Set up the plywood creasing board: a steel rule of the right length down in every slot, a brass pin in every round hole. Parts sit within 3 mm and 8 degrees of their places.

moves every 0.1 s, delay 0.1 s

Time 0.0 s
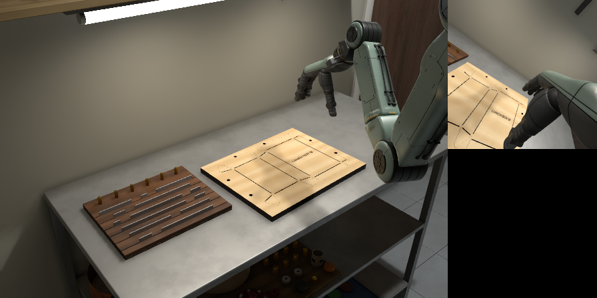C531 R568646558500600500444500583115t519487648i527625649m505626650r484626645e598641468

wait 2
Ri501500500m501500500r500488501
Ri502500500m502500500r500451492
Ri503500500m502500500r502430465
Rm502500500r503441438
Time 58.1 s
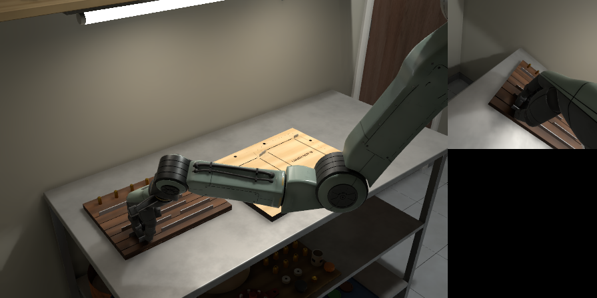C531 R449694471500600500440500580003t520545649i531566650m508568649r486548580e557635439

R500502500t500499500i500496500m500495500
Rt500503499i500499499m500500499
Rt501506498i499498499m500500499r500500498
Rt501511496i499497498m500499498r500500496
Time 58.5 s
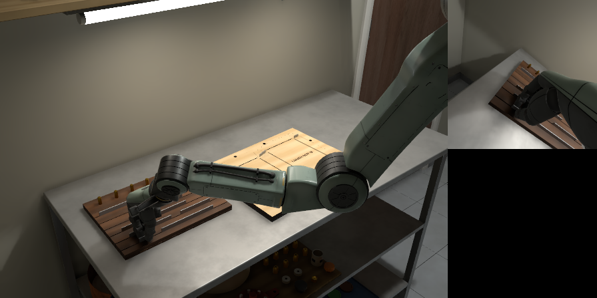C531 R449694471500600500439500579000t519545649i531564650m508564649r486548580e557635439

Ri499495498m500497498
R500500501i499495498r500500496
R500493501r500500497
R501484501r500500497
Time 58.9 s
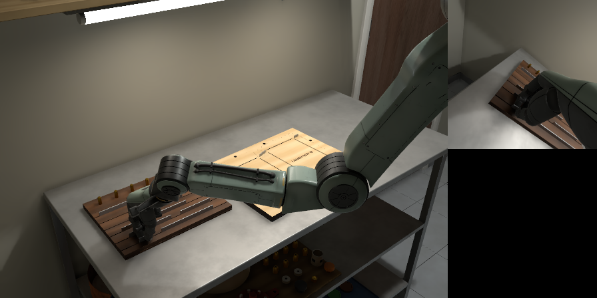C531 R449694471500600500439500579000t520547648i531564650m508564648r487548575e557636439

R506476503r500501497
R515474508501499499500
R528479515502497498500t501508498r500501497
R539486521502496497500
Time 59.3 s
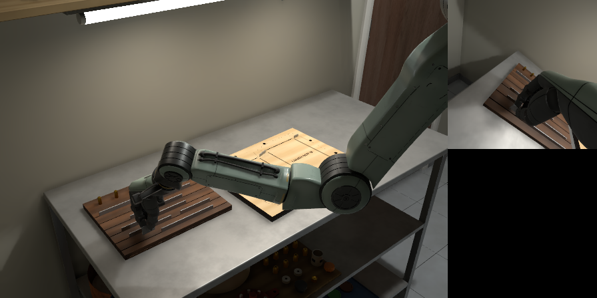C531 R454683473500600501438499578000t520547648i531564650m508565649r486549571e563638440

R548494526502495496500r500501497
R552498529502495496500
R555500530503495496500
R556501530503495497500r500501499
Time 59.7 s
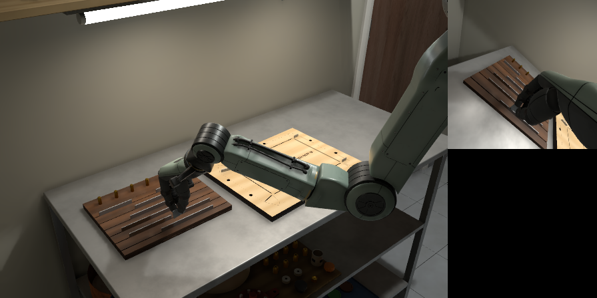C531 R476681485505600505432500574000t520547648i531564650m508565649r486550568e580644440

R555501530503494497500
R555501530503494496500
R555501529503495496500
R553500529504495496500
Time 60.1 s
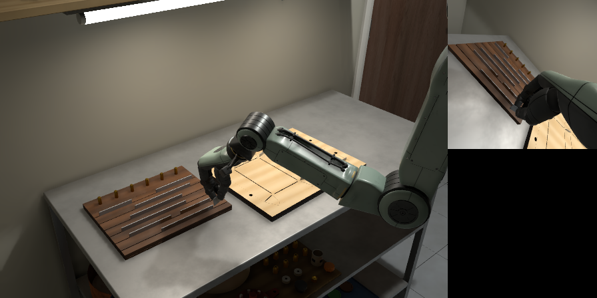C531 R501681498508599509426500567000t520547648i531564650m508565649r486551567e597646437

R549500527504496497500
R544501523503496497500
R536505519502497497500
R528509516502498498500
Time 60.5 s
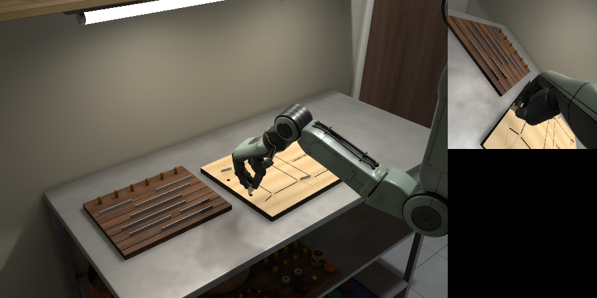C531 R522681509511598514421500562000t520547648i531564650m508565649r486551567e606647431

R517512510502498499500
R508513504
R503509501
hold
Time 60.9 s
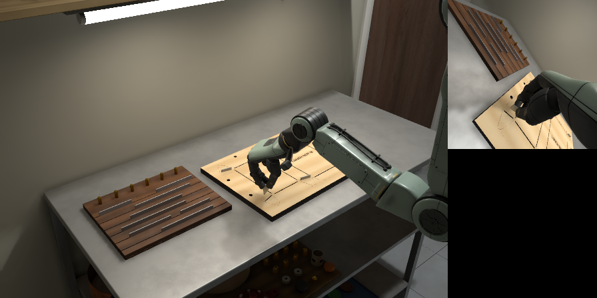C531 R529686512512598516420500560000t520547648i531564650m508565649r486551567e608646428

hold
R500500500
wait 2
R500502500498502496500
R500505500496504493500
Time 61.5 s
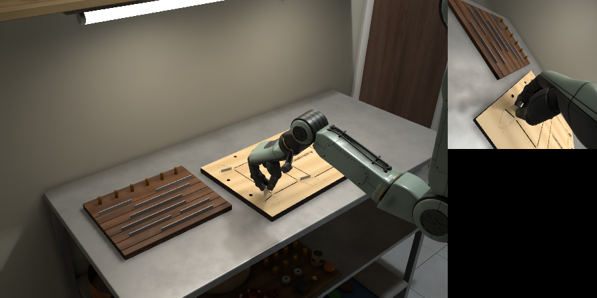C531 R529687512513598516420501560000t520547648i531564650m508565649r486551567e607647429

R499506500495505493500
R499506500495504494500
R499505500497502496500
R500504500
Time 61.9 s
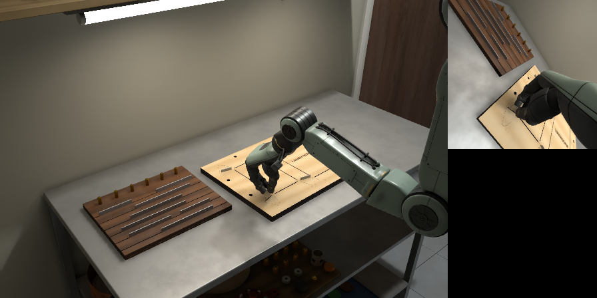C531 R529689512523597508425513565000t520547648i531564650m508565649r486551567e603647434

R499502501
hold
R498501501
R498501501
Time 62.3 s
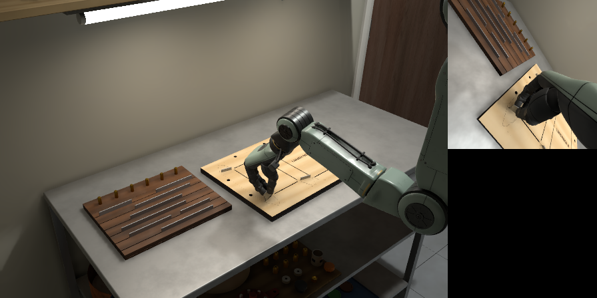C531 R529690512524597508425514565000t519548648i531564650m508565649r486551567e602647434

R498501501
R498501501
R500501498502499503500
R503501495504499507500
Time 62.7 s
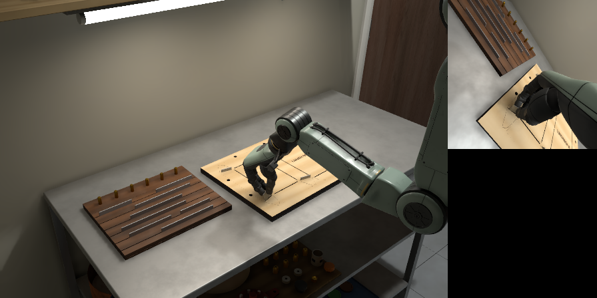C531 R528691513524597508425513565000t519547648i531563649m508566649r486551567e603647434

R507502496501499511500
R507503499497499513500t503508497m499495498
R506503502493499512500
R504503504492500509500
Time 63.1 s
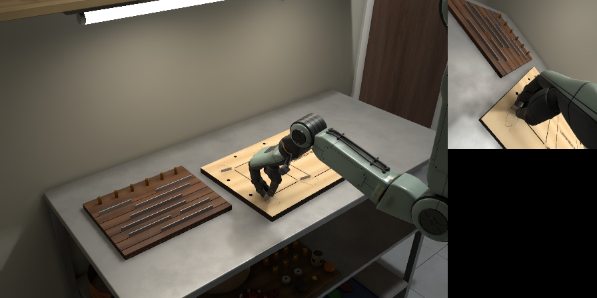C531 R530692511507599508423501563000t519547648i531564650m508565649r486551567e608646427

R501502503495500504500
R500501501
hold
hold
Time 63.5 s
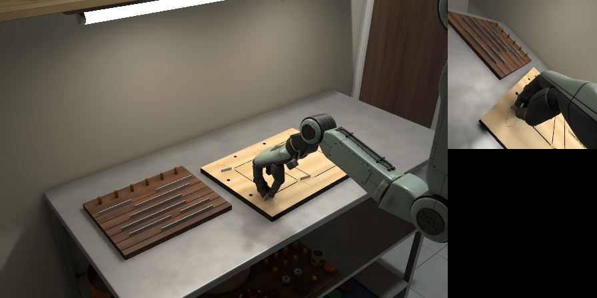C531 R530692512501600501422500563000t520547648i531564650m508564649r486551567e607646428

R501502501499500501500t501507498i499496499m500498499
R501504501t500502500i500499500m500499500
Rt500499500i500501500m500501500
hold
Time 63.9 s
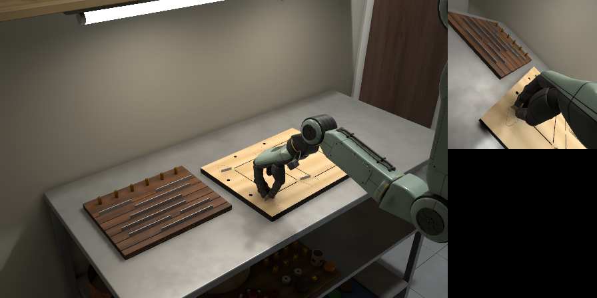C531 R531693512500600500422500563000t520546648i531564650m508565649r486551567e607646428

Rt500499500i500501500m500501500
Ri500501500m500501500
R500500500499500500500t500497500i500503500m500503500
Rt500493500i500509500m500506500r500499503
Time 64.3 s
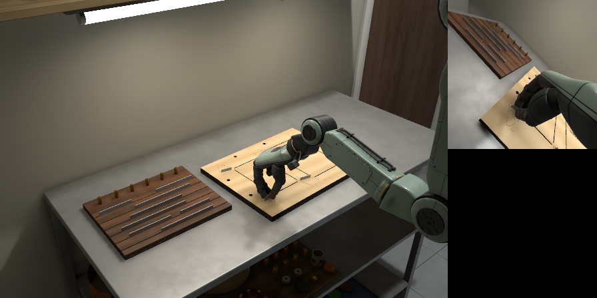C531 R531693512500600500422500563002t519545648i531565650m508566649r486551567e607646428

Rt500493500i500508500r500498507
Rt500496500i500505500m500504501r500497508
R500499500r500498508
R500492500
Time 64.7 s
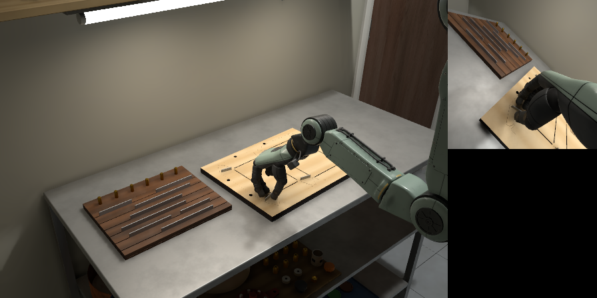C531 R531693512500600500422501563015t519539648i531573650m508572649r487548575e607646428

R498484500m500501500r500500503
R488479498500502500500
R476479495500503500500r500500501
R462486492500505500500
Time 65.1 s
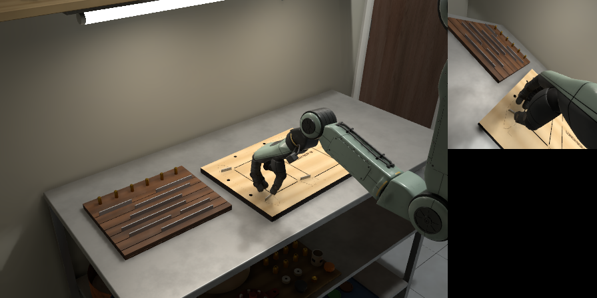C531 R527686511500600500424500565016t519538648i531573650m508573650r486548579e605647431

R452494490500506500500
R444498488500507500500
R439499487500508501500
R442500487500507501500
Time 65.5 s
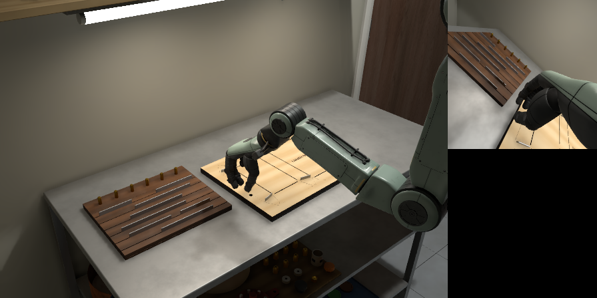C531 R505684507501600500431501572016t519538648i531573650m508573650r487548579e594646440

R448500488500506501500
R457502491500505501500
R467506493500504501500
R480511496500503501500
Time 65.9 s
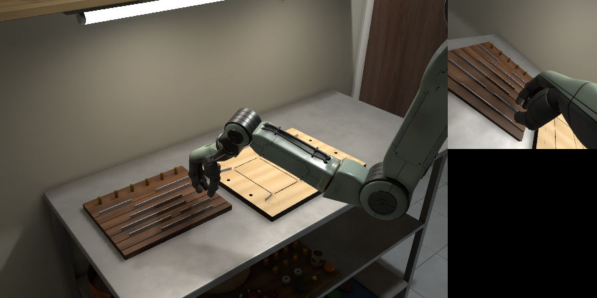C531 R483684503501600500438501578016t519538648i531573650m508573650r487548579e580643445

R490513498
R497509499
R500503500
hold
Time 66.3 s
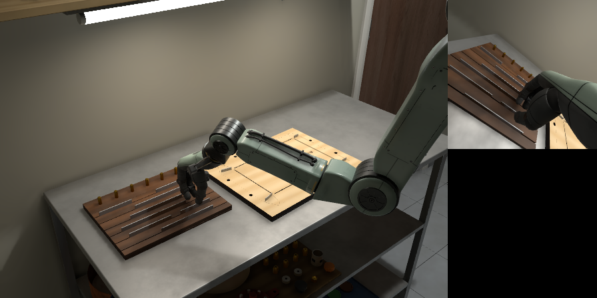C531 R479689502500600500439500579016t519538648i531573650m508573650r487548579e578643445

hold
hold
R500505500t500502500i500497500m500497500
R500510500t500504500i500496500m500495500
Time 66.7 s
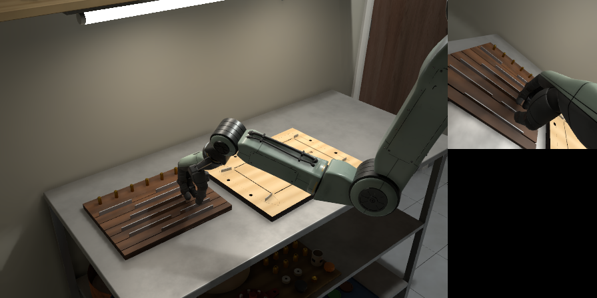C531 R479690502500600500439500579015t519539648i531573650m508573650r487548579e578643445

R500512500i500495500
R500511500t500504500i500495500m500495500
R500506500t500503500i500495500m500495500
R500502500t500503500i500495500m500495500
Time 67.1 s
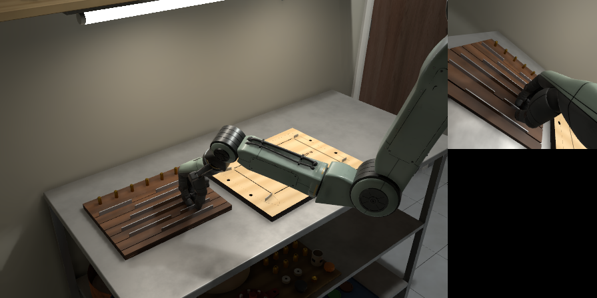C531 R479694502500600500439500579004t519543648i531567650m508566650r487548579e579643445

Rt500504500i500495500m500495500
Rt500504500
Rt500501499i499499499m500499499
Rt500505498i499498498m500498498r500501499
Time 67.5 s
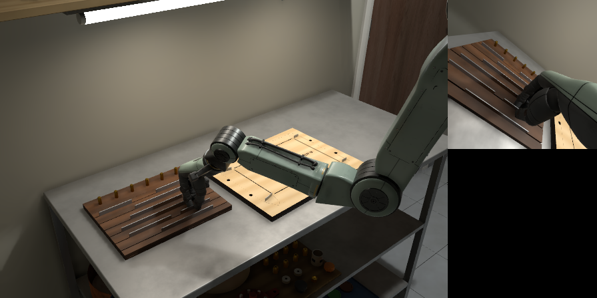C531 R479694502500600500439500579000t520545649i531563650m508563650r487548579e579643445

Rt501509497i498496498m500497498r500500496
Rt501510497m500496498
R500499500r500500496
R500493500i499495499r500500497
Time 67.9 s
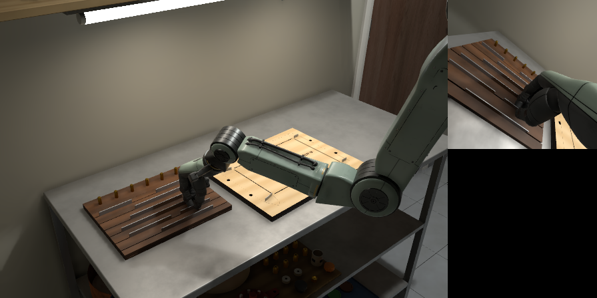C531 R479694502500600500439500579000t520546648i530563650m508563649r487548575e579643445

R501485501r500500497
R505478502r500501497
R511474504501500499500
R523478509501500498500r500501497
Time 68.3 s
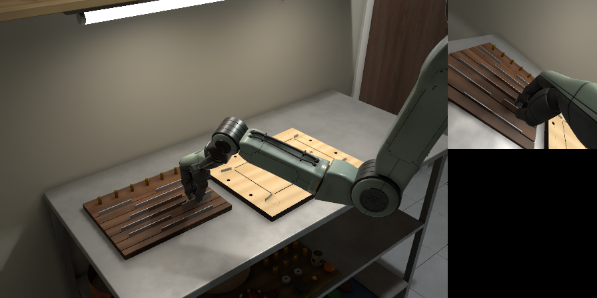C531 R481685503500600501439499579000t520546648i530563650m508563649r486549571e580643445

R536485513501499498500
R546493517501499497500r500501497
R552497520502499497500
R555500520502499497500
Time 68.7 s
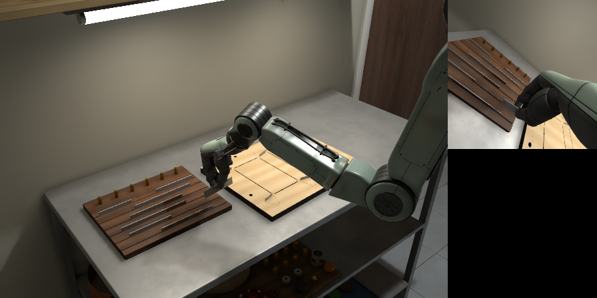C531 R501681510503600503438500578000t520546648i530563650m508563649r486550568e591646442

R555501520502499496500r500502499
R553501520503499496500
R552500520503499497500
R548500518502500497500
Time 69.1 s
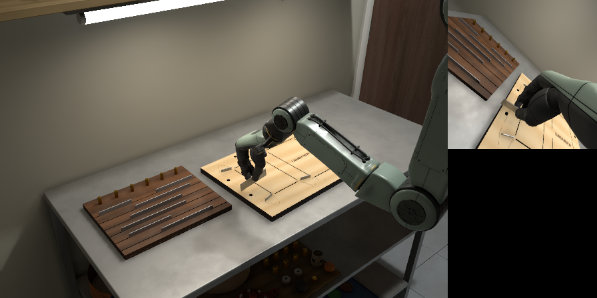C531 R525681519507600506436500577000t520546648i530563650m508563649r486552567e602647435

R542501516502500497500
R535504513502500497500
R527507510
R516510507501500498500
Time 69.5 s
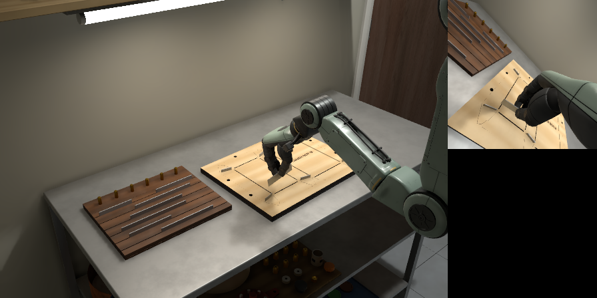C531 R541682524510599508436500577000t520546648i530563650m508563649r486552567e605647430

R508512503
R503508501
hold
R500500500
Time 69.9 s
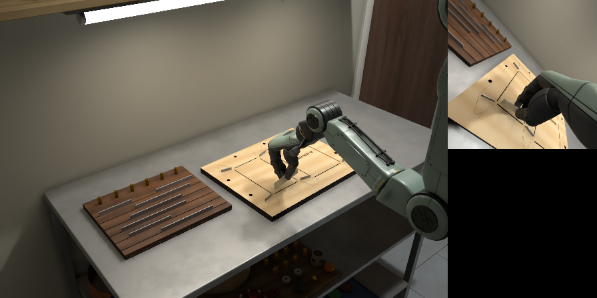C531 R543686525512599509436500577000t520546648i530563650m508563649r486552567e606647429

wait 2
R500502500498500499500
R500505500497500497500
R500506501496500497500
R500506500496500497500
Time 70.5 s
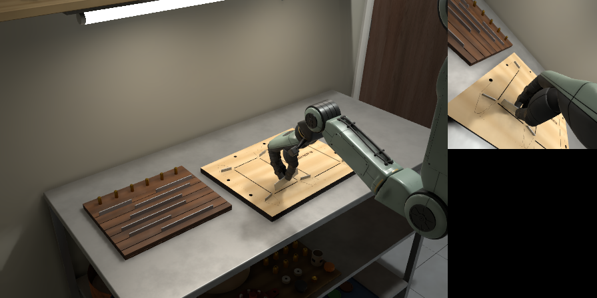C531 R544687525514599506436505577000t520546648i530563650m508563649r486552567e604647432

R500505500
R500505500499501499500
R500503500500503500500
R500501500500505500500
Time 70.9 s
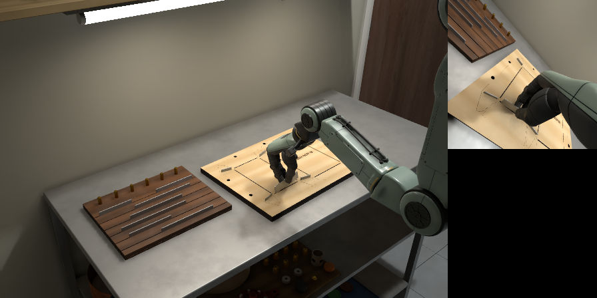C531 R544690525516599502438508578000t520546648i530563650m508563650r486552567e604647433

R500501501500506500500
R499501501500506500500
R499500501500506500500
R500500501501504500500
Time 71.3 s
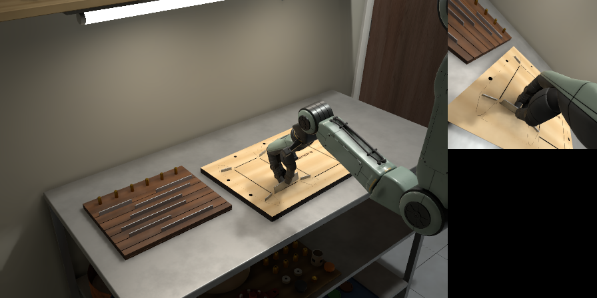C531 R543690525516599501445508583000t519546648i530562650m508563650r486552567e603647433

R501501499502497501500t500508498i500497499m499495498
R501502496503491503500
R501503496503493506500
R502504497500497509500
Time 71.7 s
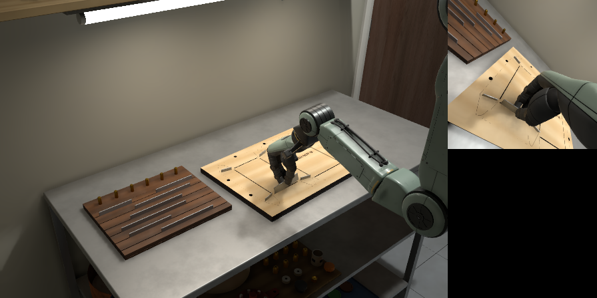C531 R543691525513599505440504580000t519546648i531563650m508563650r486552567e606647429

R503505500496499510500
R503505503494500509500
R502503502496500505500
R501500500499500502500
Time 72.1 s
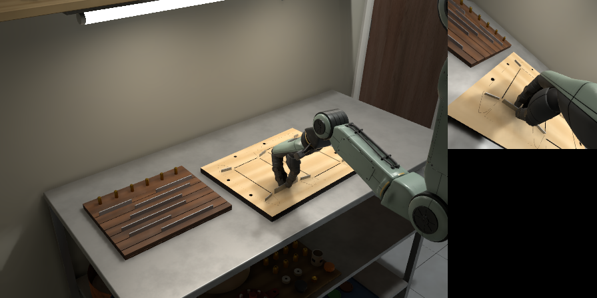C531 R544693525499600500438500579000t519546648i531563650m508563650r486552567e606647428

hold
R500500500
Rt501506498i499498499m500497498
R500502501t500502499i500499499m500499499
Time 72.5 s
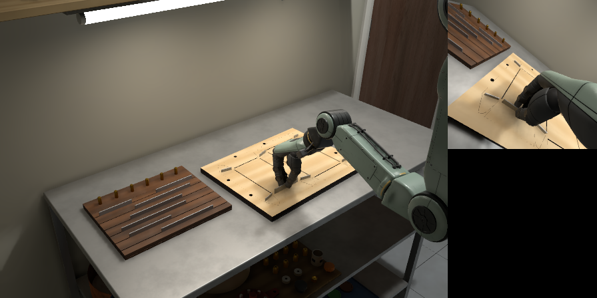C531 R544693525499600500438499579000t519546648i531563650m508563650r486552567e606646428

R500503500500500499500t500499500i500501500m500501500
R500502500
Rt500499500i500501500m500501500
Rt500499500i500501500m500501500
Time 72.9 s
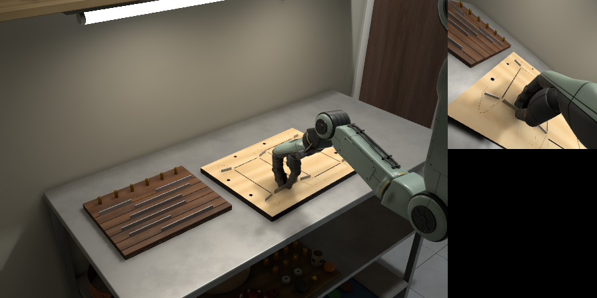C531 R544693525499600500438500579000t519545648i531564650m508564650r486552567e606646428

Rt500497500i500504500m500503500
Rt500492500i501510500m500508500r500498503
Rt500490500i501513500m500508500r500497507
Rt500491500i500511500r500497508
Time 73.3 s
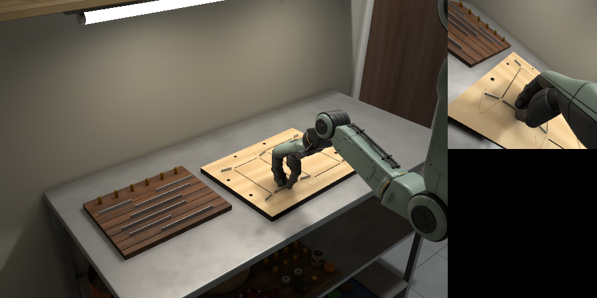C531 R544693525499600500438500579011t519540648i531570650m508570650r486551569e606647428

R500499500t501494500i499504500r500498508
R500492500t501500501i499499500r500499506
R499485499t501504500i499499500m500499500
R491480496t500509499i500498500m500497499r500501500
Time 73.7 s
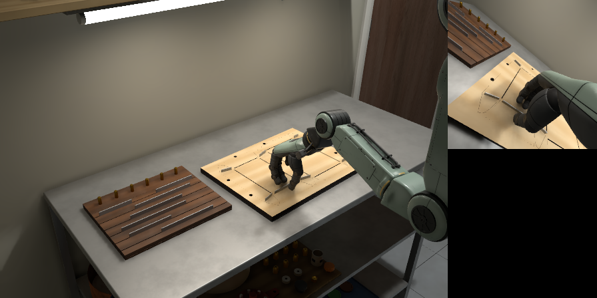C531 R544691525499600500439500579022t520534649i531576650m508573650r487548579e606647428

R481479491t500503500i500498500m500501500r500500501
R469485485t500501500i500499500m500500499
R459493480t500503499i500498499m500499499r500500499
R452498477500500500500t500499500i501500500m500500501r500501500
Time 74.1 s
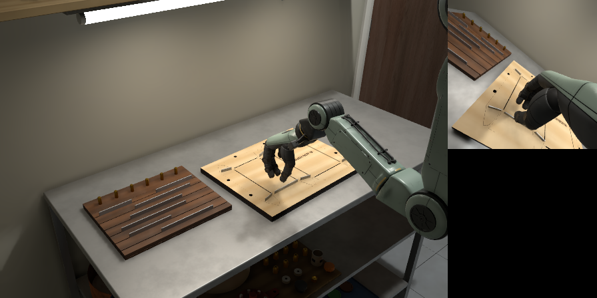C531 R534684520500600500439500579015t520539648i530575650m508573649r487548580e605647431

R447500474t500503499i500498500m500499500r500500499
R445500473t500506499i499497500m500498500r500500497
R444500473t501508498i499496499m500496498
R444500473t500496501i500501500m500502500r500500502
